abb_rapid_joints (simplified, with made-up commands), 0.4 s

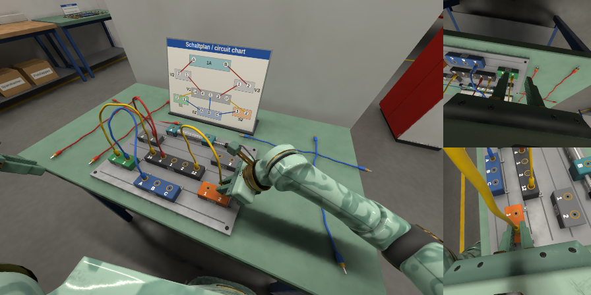R joints 51 21 -63 121 81 -90 28, 365 63 86, 10 62 -77, 99 -16 0, 13. L joints 104 127 -89 126 124 -87 8, 269 521 179, 42 -12 -90, 26 97 -1, 34. Torso joints 346. Base. Head 12 47. Camera 141 17 501, 66 14 -74, 21 -98 0
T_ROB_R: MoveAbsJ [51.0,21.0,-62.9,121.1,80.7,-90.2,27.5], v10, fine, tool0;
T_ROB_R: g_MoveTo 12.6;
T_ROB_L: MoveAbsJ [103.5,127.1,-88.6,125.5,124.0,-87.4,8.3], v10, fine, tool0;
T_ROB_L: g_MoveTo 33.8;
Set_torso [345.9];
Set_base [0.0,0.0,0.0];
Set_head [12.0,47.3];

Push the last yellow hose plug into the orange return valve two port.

T_ROB_R: MoveAbsJ [49.8,21.1,-63.3,120.3,79.2,-89.0,26.0], v30, fine, tool0;
T_ROB_R: g_MoveTo 0.2;
T_ROB_L: MoveAbsJ [103.5,127.0,-88.7,125.4,124.0,-87.4,8.3], v10, fine, tool0;
Set_head [11.9,47.3];
